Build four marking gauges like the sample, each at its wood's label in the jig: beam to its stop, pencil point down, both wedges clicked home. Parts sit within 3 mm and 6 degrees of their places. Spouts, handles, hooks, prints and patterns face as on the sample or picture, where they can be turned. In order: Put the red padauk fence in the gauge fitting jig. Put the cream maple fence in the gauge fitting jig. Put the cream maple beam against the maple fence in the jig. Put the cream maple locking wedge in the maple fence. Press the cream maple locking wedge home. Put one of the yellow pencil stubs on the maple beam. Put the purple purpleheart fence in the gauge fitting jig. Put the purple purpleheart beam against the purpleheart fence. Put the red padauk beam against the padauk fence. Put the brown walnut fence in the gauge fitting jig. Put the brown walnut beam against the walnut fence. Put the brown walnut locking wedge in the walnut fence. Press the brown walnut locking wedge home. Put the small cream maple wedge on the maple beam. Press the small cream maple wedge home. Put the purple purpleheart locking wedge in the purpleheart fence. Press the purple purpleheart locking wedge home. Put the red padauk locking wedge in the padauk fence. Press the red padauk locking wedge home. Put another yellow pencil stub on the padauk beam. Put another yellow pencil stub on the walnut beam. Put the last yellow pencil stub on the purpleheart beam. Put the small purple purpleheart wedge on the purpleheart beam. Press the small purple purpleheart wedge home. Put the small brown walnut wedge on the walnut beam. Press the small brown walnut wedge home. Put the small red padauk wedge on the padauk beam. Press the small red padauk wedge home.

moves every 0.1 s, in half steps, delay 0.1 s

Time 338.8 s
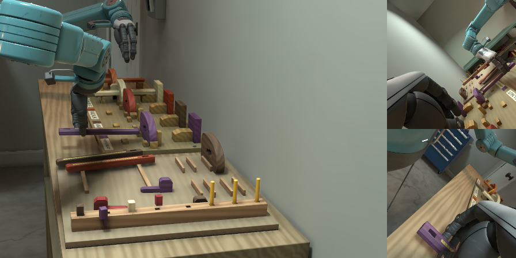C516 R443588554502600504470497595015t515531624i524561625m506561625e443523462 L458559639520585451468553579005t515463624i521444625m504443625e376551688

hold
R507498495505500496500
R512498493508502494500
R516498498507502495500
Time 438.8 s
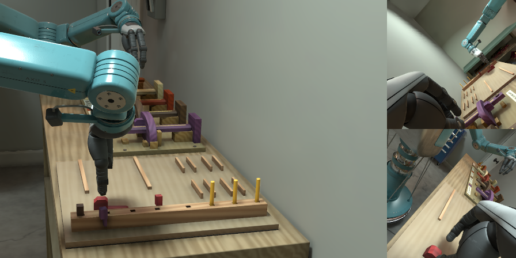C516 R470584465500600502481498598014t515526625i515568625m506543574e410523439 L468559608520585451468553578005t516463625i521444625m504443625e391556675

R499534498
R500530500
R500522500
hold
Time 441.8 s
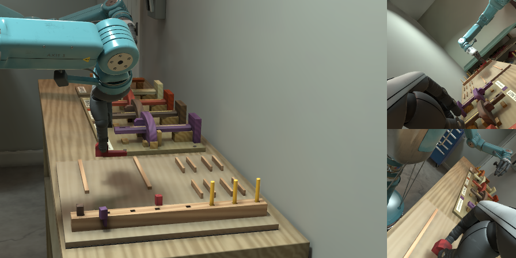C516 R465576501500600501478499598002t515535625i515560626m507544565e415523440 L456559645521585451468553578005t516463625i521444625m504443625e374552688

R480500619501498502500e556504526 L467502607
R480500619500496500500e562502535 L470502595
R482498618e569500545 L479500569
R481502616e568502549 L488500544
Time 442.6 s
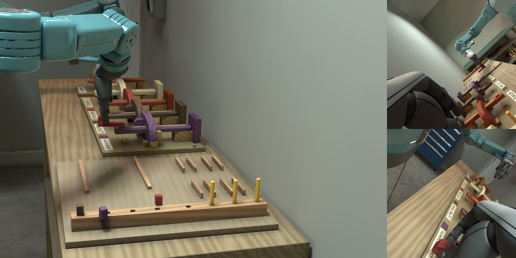C516 R457576550499600501475498597002t515535625i515560626m507544565e443525462 L449559670520585451468553578005t516463625i521444625m504443625e370548691

R482500618e563494595
R482500618502498499500e555494601
R481500616502498499500e546496604
R481500616502498499500e538496612
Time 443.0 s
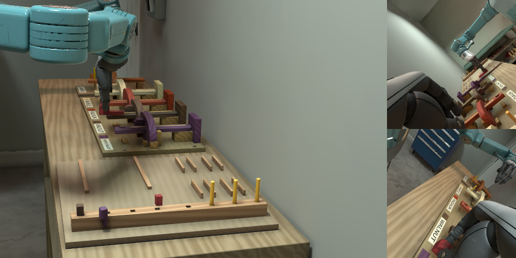C516 R453576574499600501474499596002t515535625i515560626m507544565e455524483 L449559670520585451468553578005t516463625i521444625m504443625e370548691

R482500618502498499500e530498613
R482500618502498499500e521498617
R481500616
R481500616502498499500
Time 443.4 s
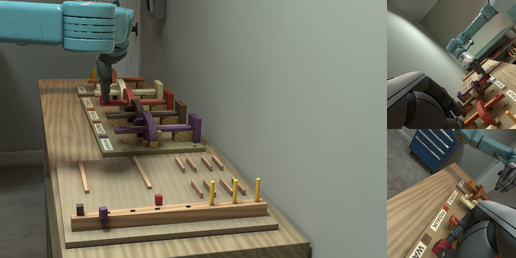C516 R449576599499600501472499596002t515535625i515560626m507544565e460523508 L449559670520585451468553578005t516463625i521444625m504443625e371548691

R482500614
R486504606500498500500e485504608
R490516584e482508586
R492528560e483516559
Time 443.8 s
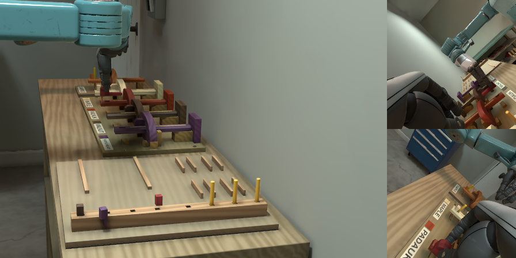C516 R445577622499600501471499596002t515535625i515560626m507544565e457525530 L449559670520585451468553578005t516463625i521444625m504443625e370548691

R497532529e491520530
R500528511e496516510
R501516502
R500506500502498499500
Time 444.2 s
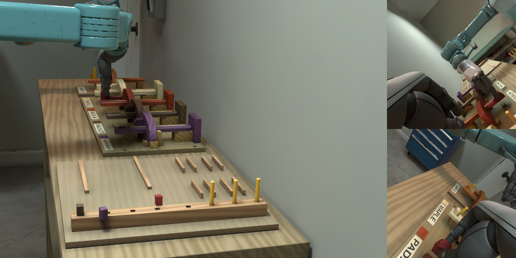C516 R445582628499600501471499596002t515535625i515560626m507544565e456528534 L449559670520585451468553578005t516463625i521444625m504443625e370548691

hold
hold
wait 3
R499500498
hold
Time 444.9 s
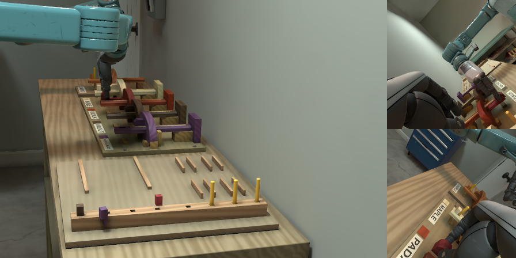C516 R445583628499600502470498595002t515535625i515560626m507544565e456528533 L449559670520585451468553578005t516463625i521444625m504443625e370548691

hold
Rt502508498m500501499
hold
hold
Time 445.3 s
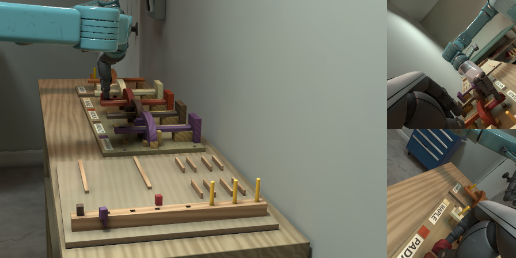C516 R445583628499600502470498595003t515535625i515560626m507544564e456528533 L449559670520585451468553578005t516463625i521444625m504443625e370548691

R505504496502500499500
R508508492504500500500
R510506494
R513502499
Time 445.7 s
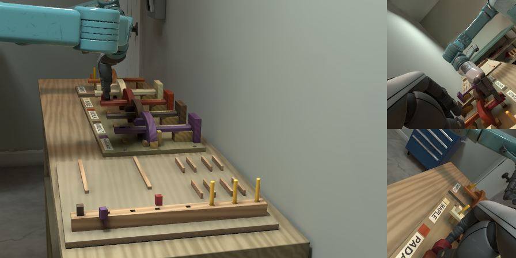C516 R446584627499600504470496595003t516534625i516560626m507545564e456529531 L449559670520585451468553578005t516463625i521444625m504443625e370548691

R512500504
R510500504
R515500505
R522500506
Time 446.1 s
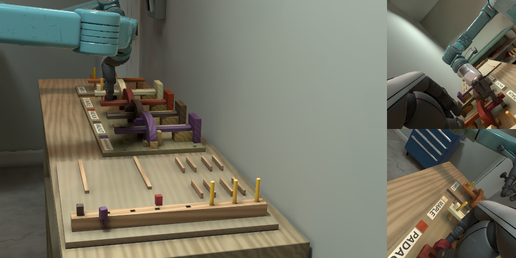C516 R448584627499600504470496595003t516535625i516560626m507545564e456530532 L449559670520585451468553578005t516463625i521444625m504443625e370548691

R527500508
R525500507
R519500505
R515500505t501506498i501494498
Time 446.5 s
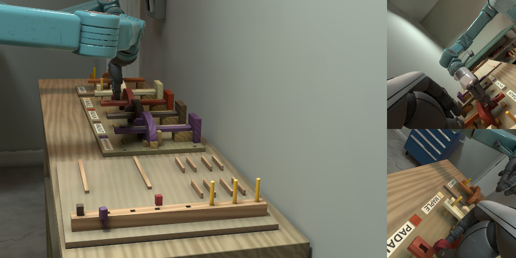C516 R453584629499600504470496595003t516535625i516560626m507545564e455531534 L449559670520585451468553578005t516463625i521444625m504443625e370548691

Rt500502499i500498499
Rt500499500i500501500
Rt500499500i500501500
Rt500498500i500502500
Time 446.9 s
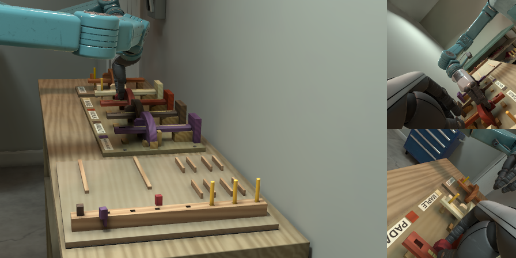C516 R454584629499600504470496595005t516533625i515561626m507545564e455532535 L449559670520585451468553578005t516463625i521444625m504443625e370548691

Rt500498500i499502500
Rt500495500i499505500m500500502
Rt500494500i500506500m500498504
Ri500504500m500499503
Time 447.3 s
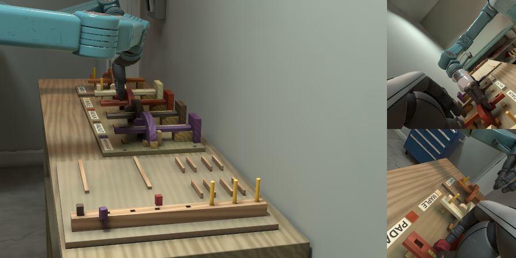C516 R454584629499600504470496595010t515530625i515565626m507545565e455532535 L449559670520585451468553578005t516463625i521444625m504443625e370548691

Rm500500502
Rm500498504
Rm500498504
hold
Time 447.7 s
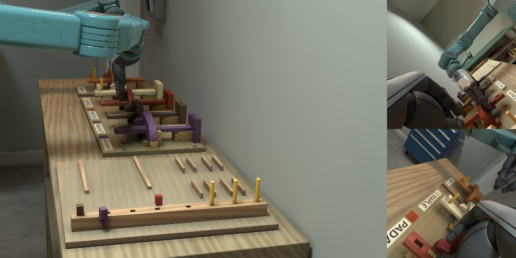C516 R454584629499600504470496595014t515526625i515568626m507542570e455532535 L449559670520585451468553578005t516463625i521444625m504443625e370548691

Rm500500502
Rm500501502
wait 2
R488498496m499501501
R476496495
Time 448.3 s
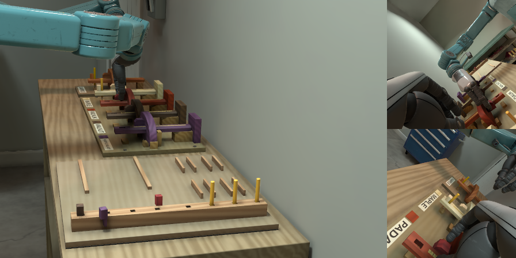C516 R454584629499600504470496595014t515526625i515568626m507542573e455531534 L449559670520585451468553578005t516463625i521444625m504443625e370548691

R469496498
R468498507m500501501e500486504
R474504520
R482508529
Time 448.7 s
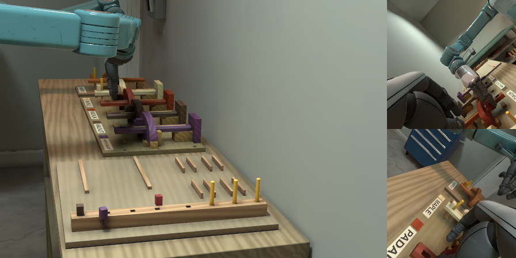C516 R448583629499600504470496595014t515526625i515568626m506543574e455529535 L449559670520585451468553578005t516463625i521444625m504443625e370548691

R491516521
R500520511500502500500
R508514503
R515506505500500500500
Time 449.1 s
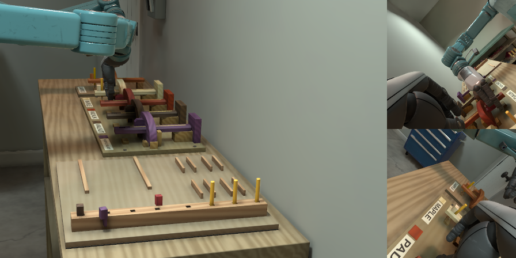C516 R447587633499600504471496596015t515526625i515568626m506544574e453532538 L449559670520585451468553578005t516463625i521444625m504443625e370548691

R518500506
R520500507
R520500507
R522500506
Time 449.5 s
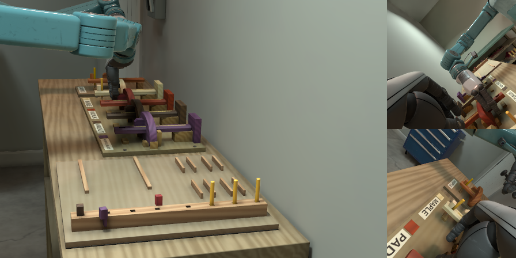C516 R450587634499600503470496595015t518526625i515568626m506544574e452533540 L448559670520585451468553578005t516463625i521444625m504443625e370548691

R526502506t495501499
R529502507t491501499
R533502506
R533502506
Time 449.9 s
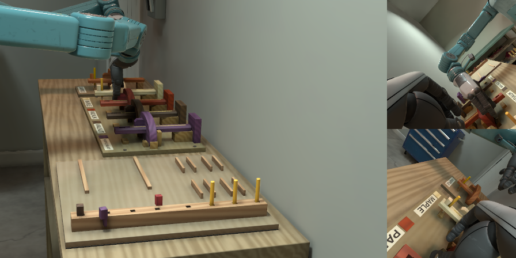C516 R452587636498600503471496596014t527527624i515568626m506544574e451534542 L448559670520585451468553578005t516463625i521444625m504443625e370548691

R530502505t482500500
R528500504t478500500
Rt475501500
Rt473501499
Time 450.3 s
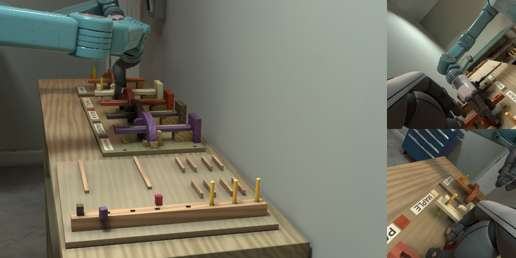C516 R454587636498600503471496596015t531525624i515568626m506544574e451534543 L448559670521585451468553578005t516463625i521444625m504443625e370548691

Rt471502499
Rt469503498
Rt468504497
Rt467504497
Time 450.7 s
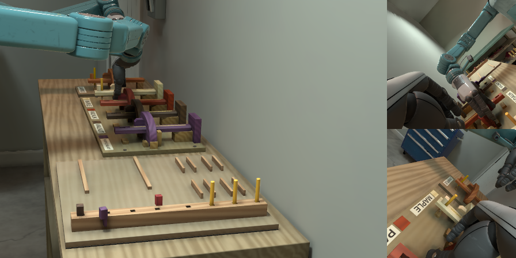C516 R453586636498600503471496596017t530524625i515568626m506544574e451534543 L448559670521585451468553578005t516463625i521444625m504443625e370548691

Rt467505496
Rt471504497
Rt470505497
R530502500t469505497
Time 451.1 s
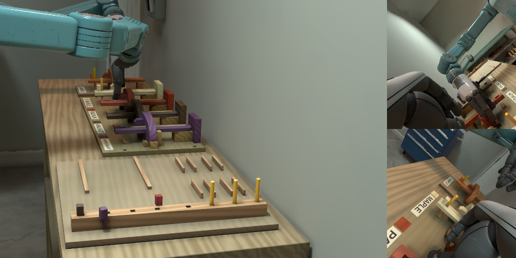C516 R453586636498600503472496596016t528524624i515568626m506544574e451534543 L448559670521585451468553578005t516463625i521444625m504443625e370548691

R521502498
R508504492
R494502490t469505496
R479502487t470504495e510488483
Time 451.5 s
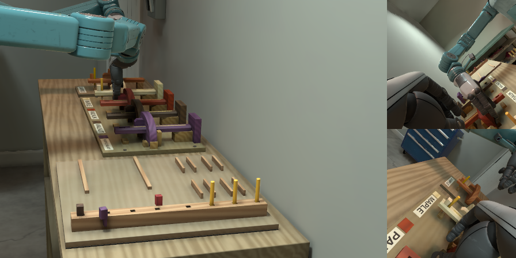C516 R450587635498600503472496596014t518527624i515568626m506544574e452533540 L448559670520585451468553578005t516463625i521444625m504443625e371548691

R473498487t474504495
R474492489t481503496
R480482493t487502496
R487482495t496500499
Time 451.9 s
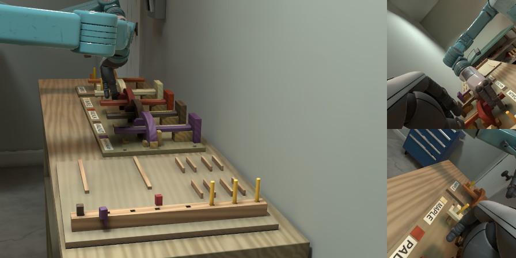C516 R445586633499600504471496596010t496530621i515568626m506544574e454530537 L449559670520585451468553578005t516463625i521444625m504443625e371548691

Rt503498501
Rt511497503
Rt515497503
Rt515498503
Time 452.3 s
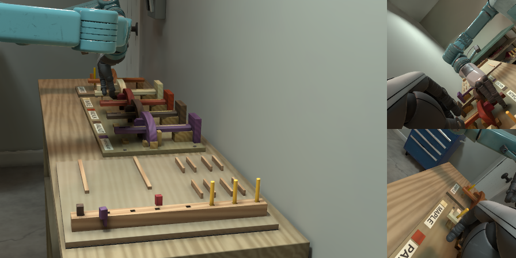C516 R444584632499600504471496595013t505527623i515568626m506544574e454530537 L449559670520585451468553578005t516463625i521444625m504443625e371548691

R500494500
R500470500t506500501
R500444500t502500500
R498436501
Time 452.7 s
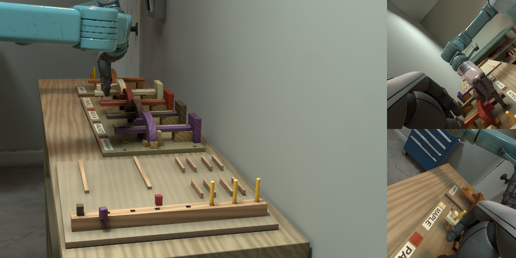C516 R444579632499600504471496595014t515526625i515568626m506544574e454527537 L449559670520585451468553578005t516463625i521444625m504443625e370548691

R498446501
R500468500
hold
hold
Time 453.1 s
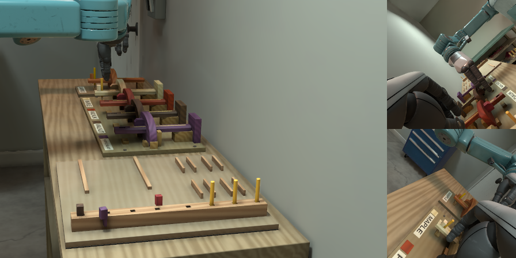C516 R444571632499600504470496595014t515526624i515568626m506544574e455523537 L449559670520585451468553578005t516463625i521444625m504443625e370548691

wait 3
Rt500496501i500505501m500500504
Rt500484502i500518502m499502520
Rt500472501i503528501m498523542
Rt500468498i506529498m500555544
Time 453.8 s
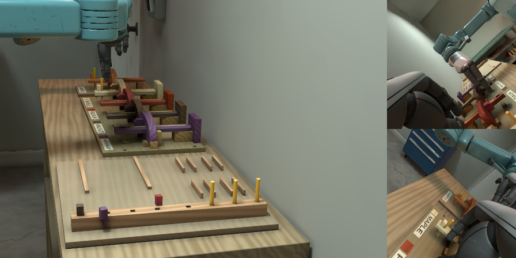C516 R444571632499600504470496595030t515517626i515580628m505543589e455523537 L449559670520585451468553578005t516463625i521444625m504443625e370548691

Rt501477496i506520496m500553527
Ri506510497m502538507
Rm501517500
Rm501508500
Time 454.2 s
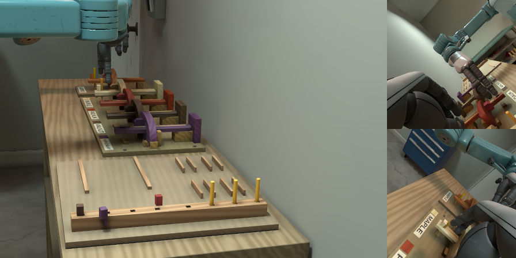C516 R444571632499600504470496595096t516489623i523602626m506601625e455523537 L449559670520585451468553578005t516463625i521444625m504443625e370548691

hold
hold
R500496500t500511502i500498500m500496500
R500494500t500516502i500492500m500490500
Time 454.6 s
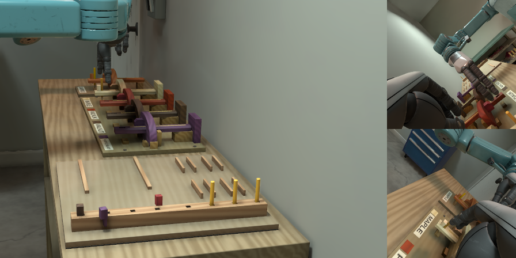C516 R444571632499600504470496595096t516491623i523600626m506605626e455523537 L449559670520585451468553578005t516463625i521444625m504443625e370548691

Rt499517501i500492499m500489500
Rt499513500m500489500
Rt500512500i500493499m500488500
Rt500514500i500489500m500488500
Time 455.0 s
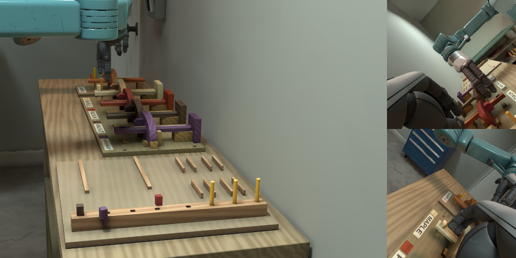C516 R444570632499600504470496595066t515510624i523591625m506590626e455523537 L449559670520585451468553578005t516463625i521444625m504443625e370548691

Rt500513500i500487500m500488500
Rt500510500i500488500m500488500
Rt500509500i500488500m500488500 B500493500
Rt500508500i500488500m500487500 B501480499
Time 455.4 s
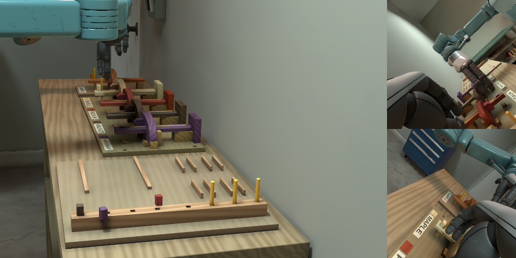C516 R444570632499600503470497595036t515524625i523574625m506575626e455523536 L449559670520585451468553578005t516463625i521444625m504443625e371548690

Rt500502500i500490500m500493500 B501465497
Rt500503500i500495500m500494500 B501455496
Rt500502499i500499499m500498499 B501455497
Rt500500499i500499500m500499500 B501465498
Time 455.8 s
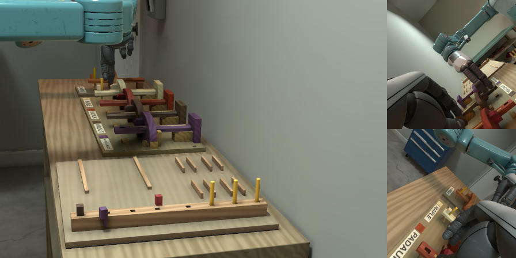C516 R451570614499600504471496596022t515528624i523565625m506566625e460523519 L456559652520585451468553579005t516463625i521444625m504443625e378548674

Rt500501500m500499500 B501482499
Rt501504499i500497500m500497499
Rt501506499i500497499
Rt500499500i501500500m501500500
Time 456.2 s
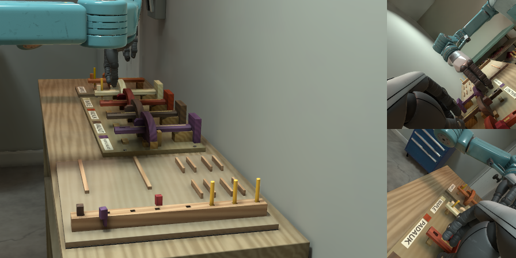C516 R452570610499600504471496596016t516532623i523563625m506563624e462523514 L457559648520585451468553579005t516463625i521444625m504443625e380548669

Rt500497501i500501500m500501501
hold
hold
R504500490500502500500
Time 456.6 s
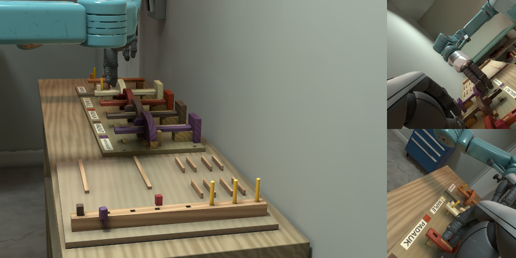C516 R452570610499600504471496596020t515529624i523564625m506564625e462523514 L457559648520585451469553579005t516463625i521444625m504443625e380548670

R512500471
R525502446500506500500
R534504425500510500500
R541504407500512500500e519496405
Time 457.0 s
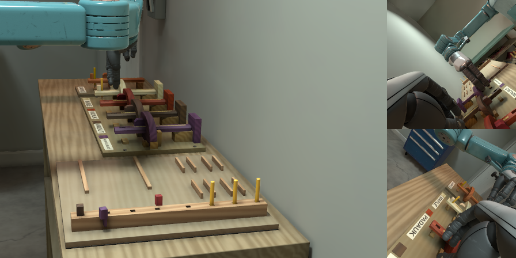C516 R457571600500600504476496597020t515529624i523564625m506564625e465523504 L457559648520585451469553579005t516463625i521444625m504443625e380548670

R544504397498512501500e513496395
R547504394498512501500e505500394
R547504394500512500500e497502395
R547504394500512500500e491504400
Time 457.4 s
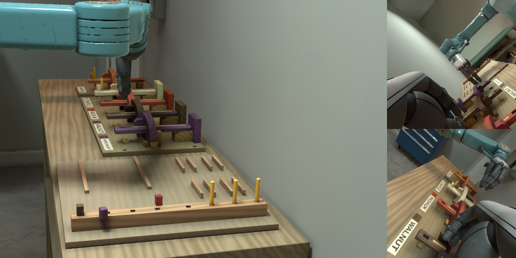C516 R466572578500600504484496599020t515529624i523564625m506564625e466523482 L457559648520585451469553579005t516463625i521444625m504443625e380548670

R547504394498512501500e483504403
R547506394499512503500e478506405
R547504396500512500500e472504408
R547504394498512501500e467504416
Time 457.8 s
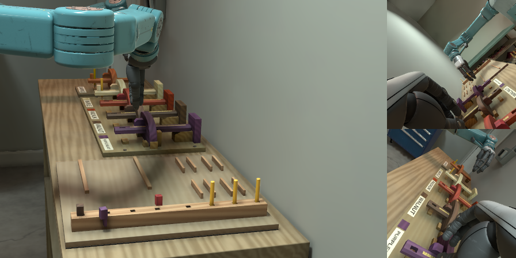C516 R476573556500600504493496600020t515529624i523564625m506564625e462524461 L457559648520585451468553579005t516463625i521444625m504443625e380549670

R547502396498512501500e463504422
R547504394498512501500e461504427
R547506394500512500500e458504431
R549504395500512500500
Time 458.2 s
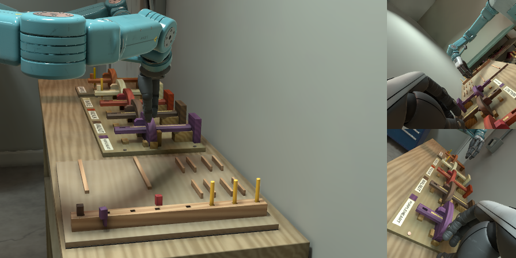C516 R486573534500600504502496600020t515529624i523564625m506564625e454525445 L457559648520585451468553579005t516463625i521444625m504443625e380548670

R547504394498512501500
R547506394498512501500
R547504396500514500500
R547504396500514500500
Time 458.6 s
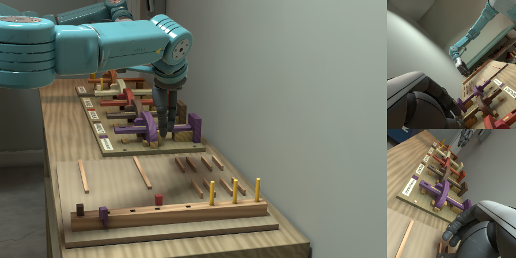C516 R495574512500600504511496599020t515529624i523564625m506564625e445526435 L457559648520585451469553579005t516463625i521444625m504443625e380548670

R547504394497512499500
R547504394498512501500e482494482
R547504394500512500500e482494484
R547504396500512500500e490498491
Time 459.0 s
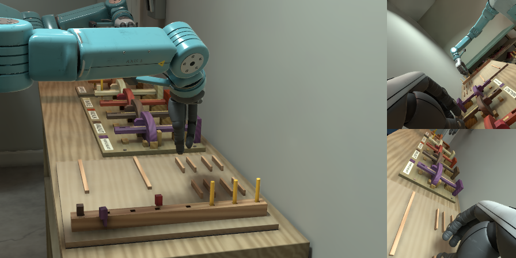C516 R505575490500600504520496598020t515529624i523564625m506564625e441525431 L457559648520585451469553579005t516463625i521444625m504443625e380548670

R547504396497512499500e497502497
R543504402497512499500e503500503
R537504413498512501500
R528502438500508500500
